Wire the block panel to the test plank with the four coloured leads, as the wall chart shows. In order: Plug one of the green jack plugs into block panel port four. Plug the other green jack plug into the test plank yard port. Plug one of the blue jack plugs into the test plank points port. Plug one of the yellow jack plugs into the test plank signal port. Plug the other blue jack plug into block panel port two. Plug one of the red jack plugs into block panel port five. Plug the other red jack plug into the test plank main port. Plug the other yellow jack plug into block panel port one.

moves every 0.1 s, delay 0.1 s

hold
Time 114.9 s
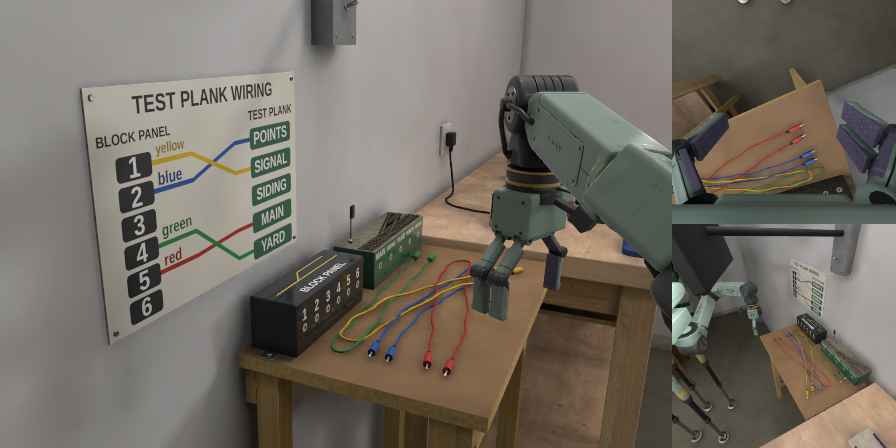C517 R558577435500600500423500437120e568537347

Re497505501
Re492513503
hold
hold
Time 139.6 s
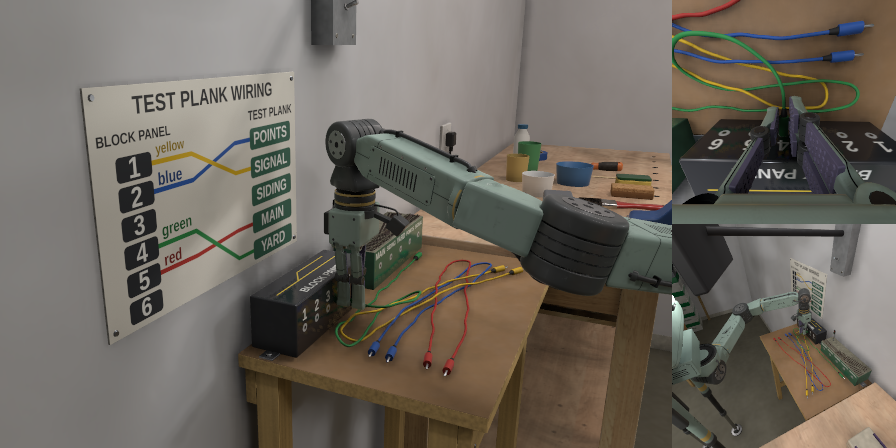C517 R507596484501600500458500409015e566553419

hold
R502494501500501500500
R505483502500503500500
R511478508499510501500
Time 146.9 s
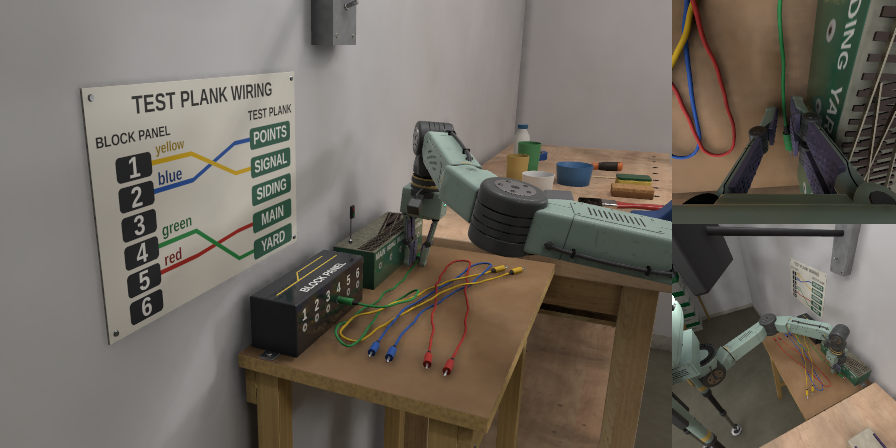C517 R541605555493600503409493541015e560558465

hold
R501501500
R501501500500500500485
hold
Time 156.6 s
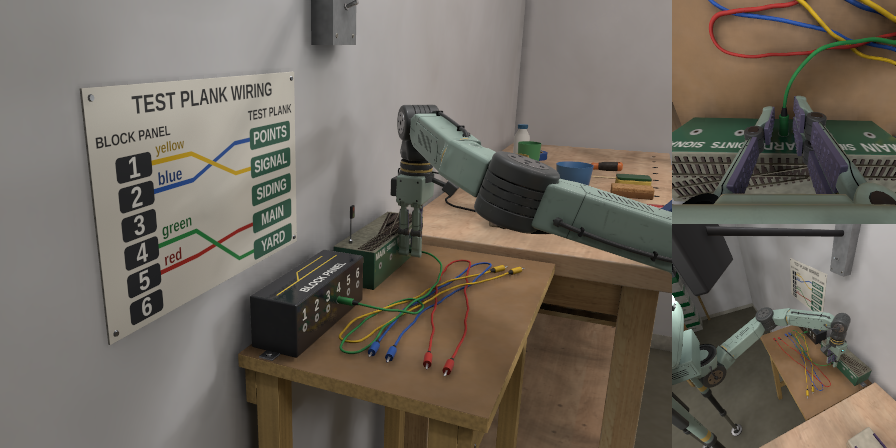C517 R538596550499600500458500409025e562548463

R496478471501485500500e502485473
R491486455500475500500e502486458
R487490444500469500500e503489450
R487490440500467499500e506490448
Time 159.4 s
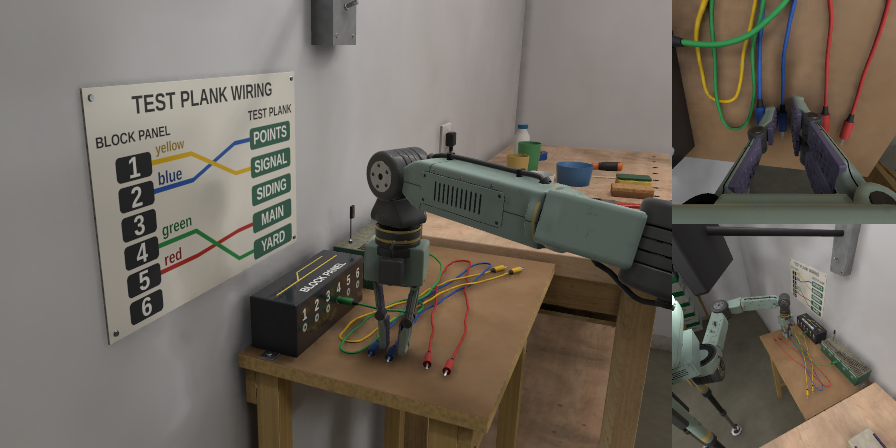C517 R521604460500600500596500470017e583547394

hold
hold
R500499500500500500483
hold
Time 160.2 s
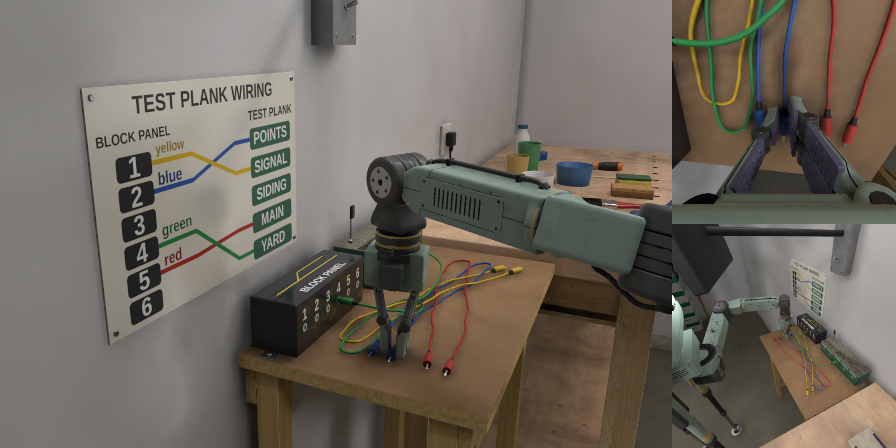C517 R521605460500600500596500470011e583548394

hold
hold
hold
hold
R500488500500505500500
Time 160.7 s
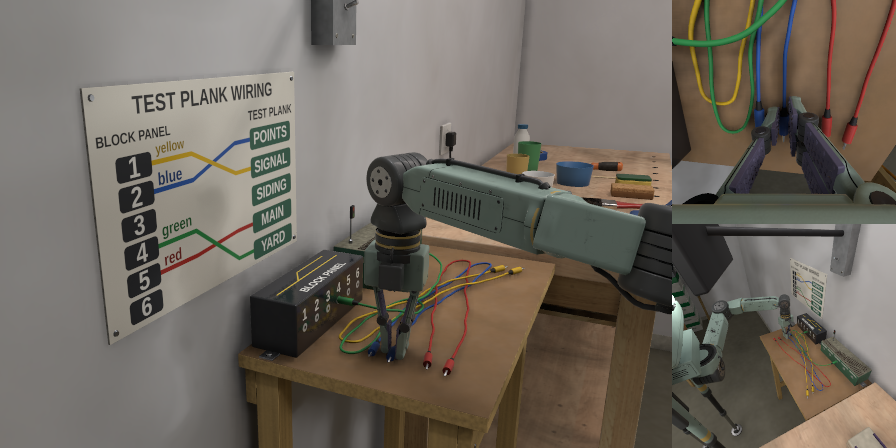C517 R521605460500600500596500470011e583548394

R500474501500511500500
R504461505500518500500e501484507
R509456512500524500500e500483509
R516458523500529500500e497485512
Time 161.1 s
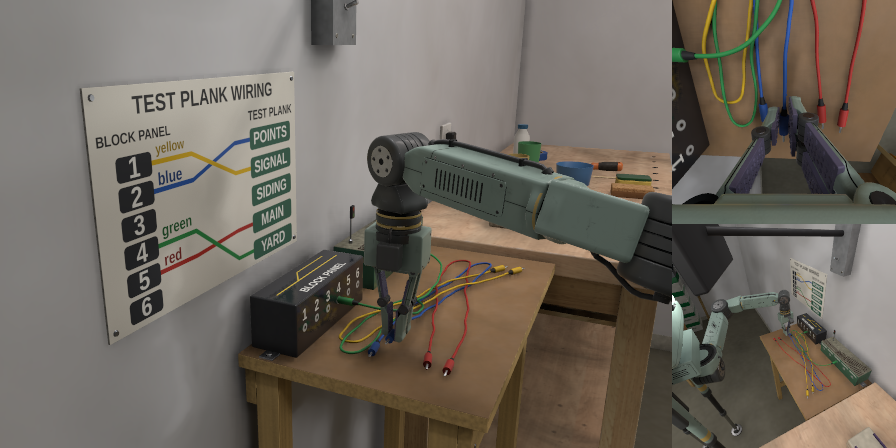C517 R522595461500600500590500457011e583545395

R522464534500532500500e493487516
R528471544499533500500e490489521
R530478548500531500500e487492524
R532485554500529499500e484494529
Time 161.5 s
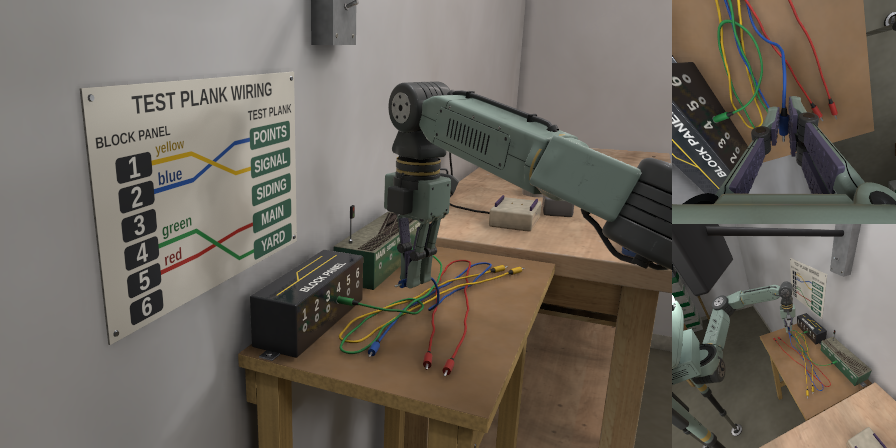C517 R530580474499600500564500423011e581539401

R530493556500525499500e483495533
R529500558500521500500e482498536
R528504558501519500500e482499539
R529506559501518500500e483500542
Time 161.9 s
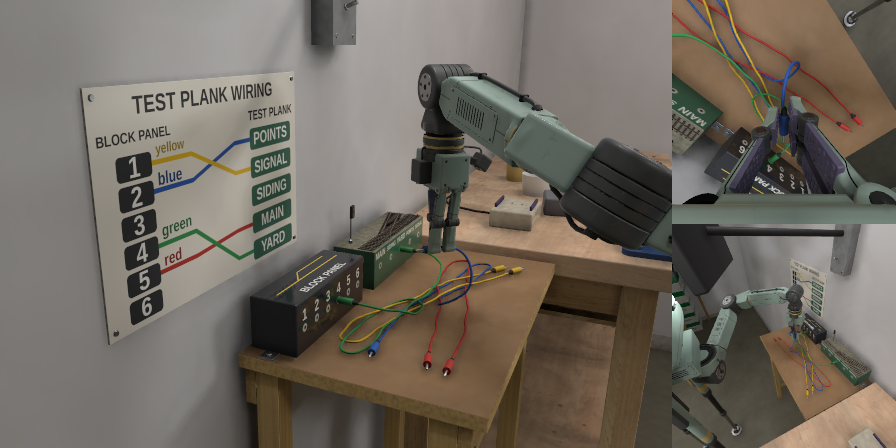C517 R543576497500600499531499405011e574537415

R528507559501518500500e485500546
R528506559500518500500e487501549
R526506557500517500500e489502551
R522508559501518500500e491505553
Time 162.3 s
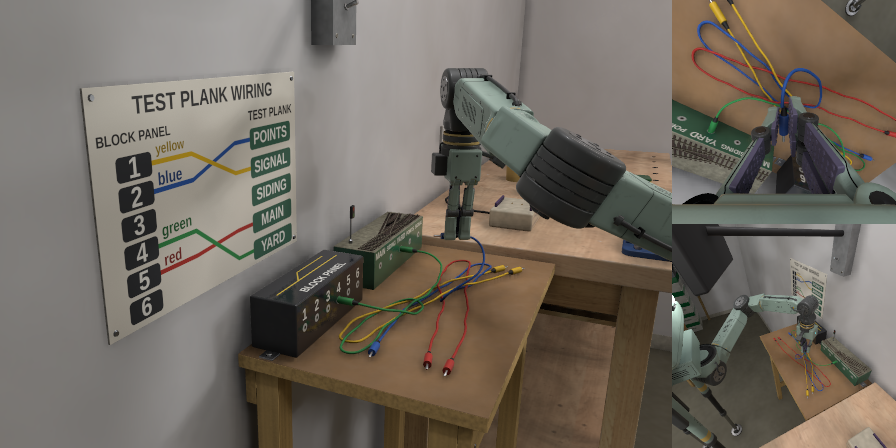C517 R554579521500600499505499400011e567537434

R514511559501520500500e493509555
R499516556501521500500e495514553
R485520551501520500500e498515549
R476523541501517500500
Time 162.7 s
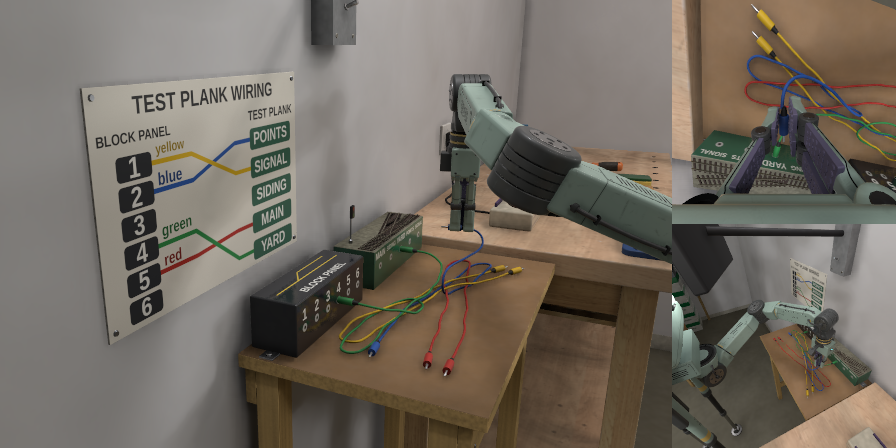C517 R560583545500600499477499403011e564540457

R474525532501513501500
R479525519501508501500
R487523509
R494514502
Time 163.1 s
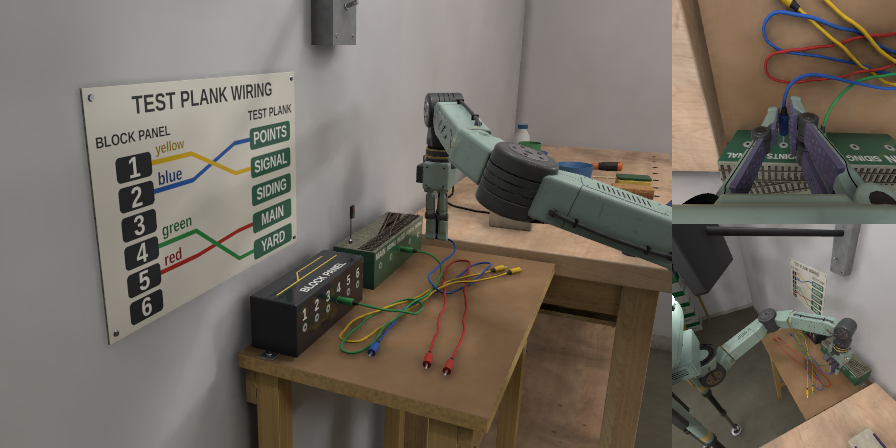C517 R551593559500600499458499409011e564547471

hold
hold
hold
R496499500
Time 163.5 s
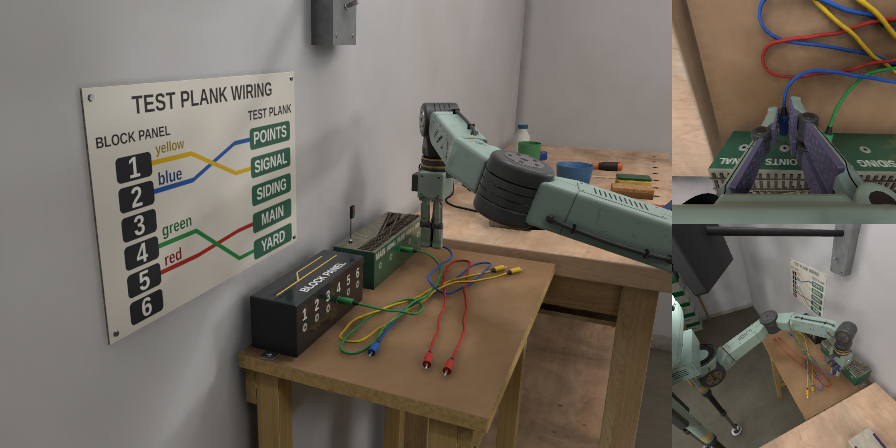C517 R550596560500600500458500409011e563549471

R492499501
R491499502
R493500503
R492500504
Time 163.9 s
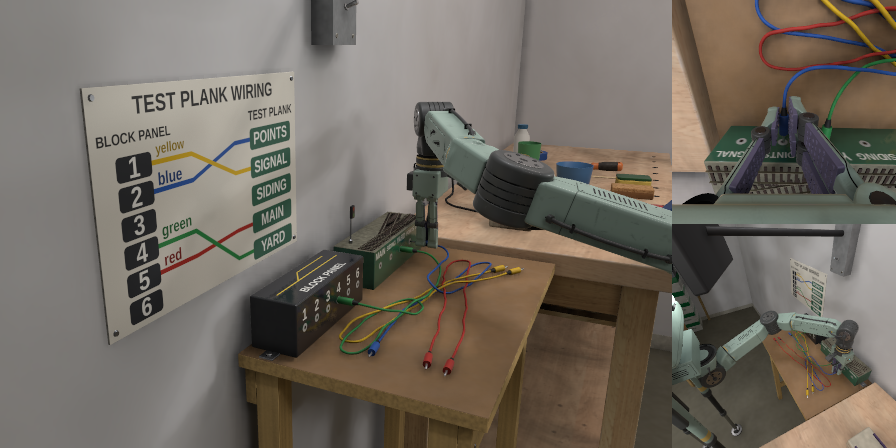C517 R547596560500600500458500409011e564550472

R490500504
R488500505501500502500e502498505
R486501506502500503500e502496503
R487501505e501497501
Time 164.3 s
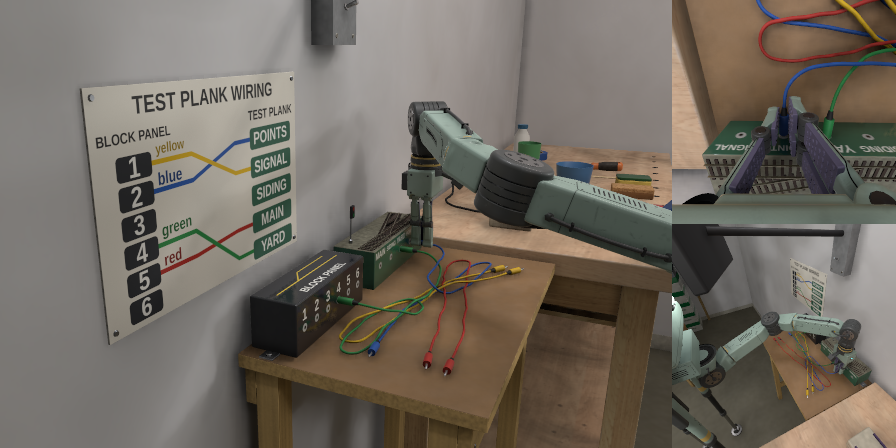C517 R545596562500600499457500409011e564550475

Re500499500
R496500501501500502500
R499500500500500501500
R500500499
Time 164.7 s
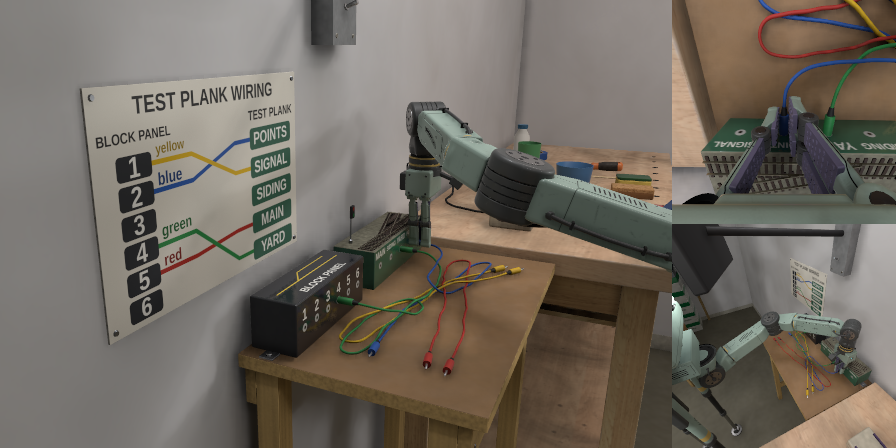C517 R544596562500600500457500409011e564549475

hold
hold
R500499499500500500511
hold
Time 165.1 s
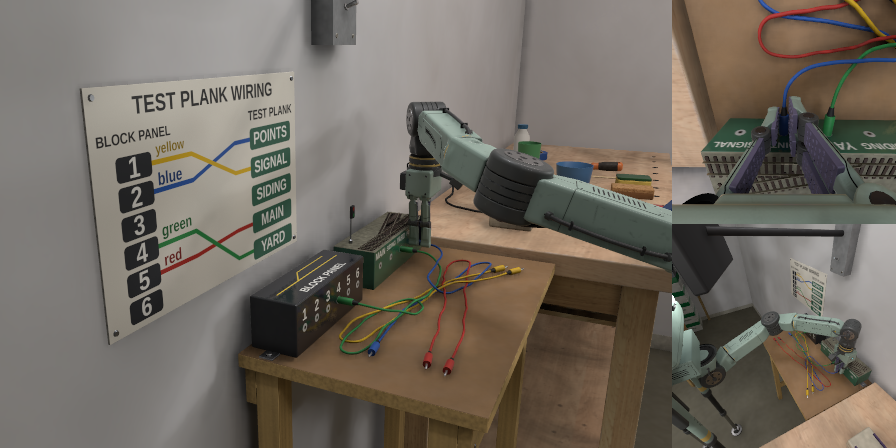C517 R544596562500600500457500410011e564549475

hold
R500500500
hold
hold
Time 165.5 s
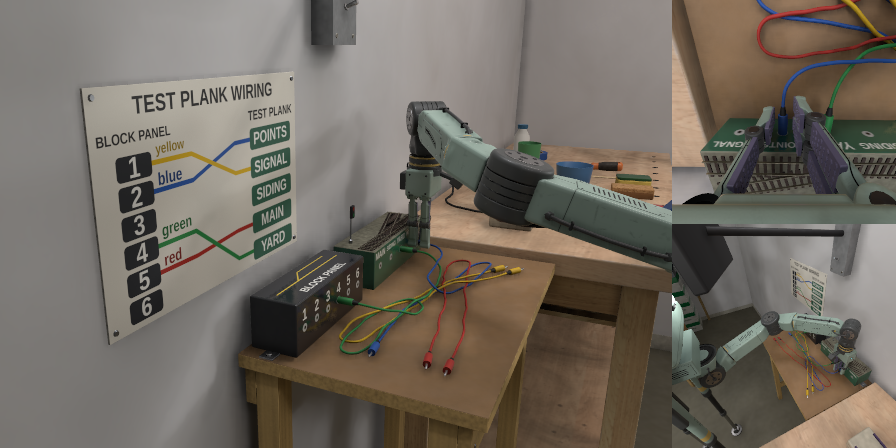C517 R544596562500600500457500410022e564549475

R501498500500500500512
R504488498500503500500
R508479496500509500500
R513480493500520500500
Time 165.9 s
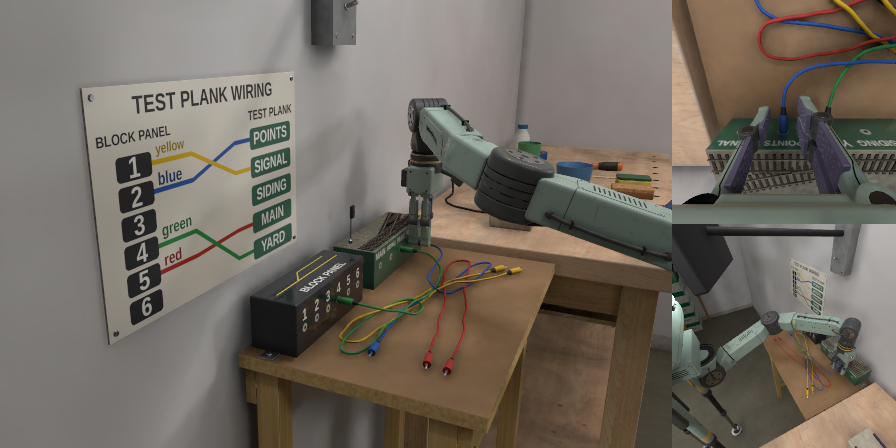C517 R545593561500600500455500411034e564549475

R516487491500529500500e499494488
R518493489500534500500e497497486
R518494489500535500500e497499487
R518496489500534500500e497502489
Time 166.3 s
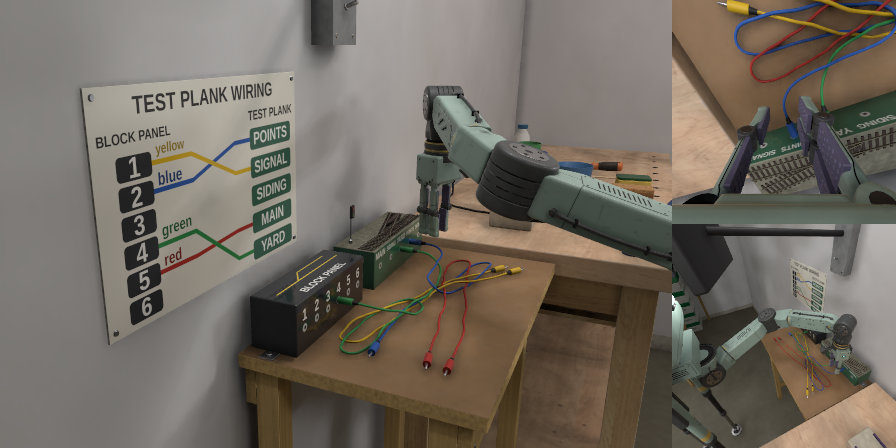C517 R552588557499600500423500436034e564546470

R517497489500534499500e497503489
R518497489500535499500e497503490
R518498489499534500500e497504491
R519500490499534500500e497506492
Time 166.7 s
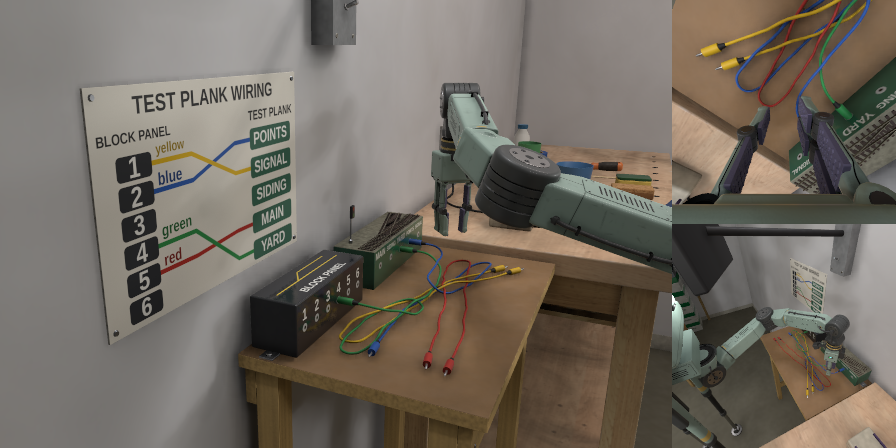C517 R559586553500600501402500481034e563547465

R519501490500534500500e497506492
R518502489500534499500e499498489
R519503488500535499500e501492487
R519504489500535500500e500497489
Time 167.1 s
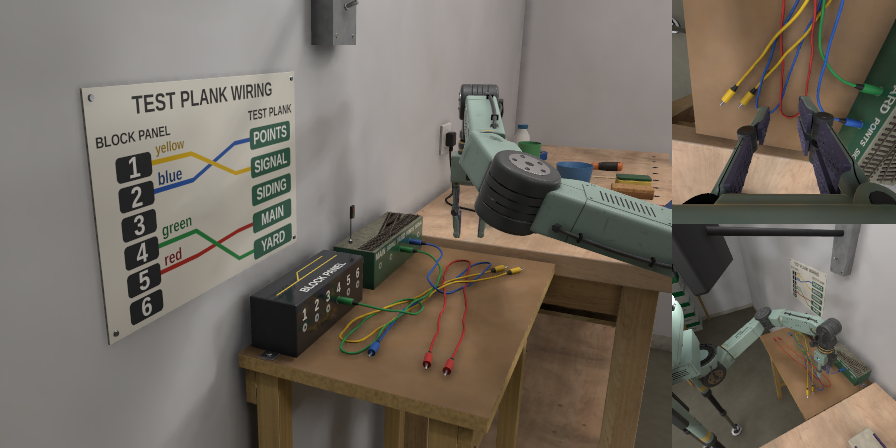C517 R567587548500600500404500530034e562548461

R519505489500534500500e498505493
R517506490499532500500e496511494
R516505490499530500500e499501493
R512504493500523499500e502492492
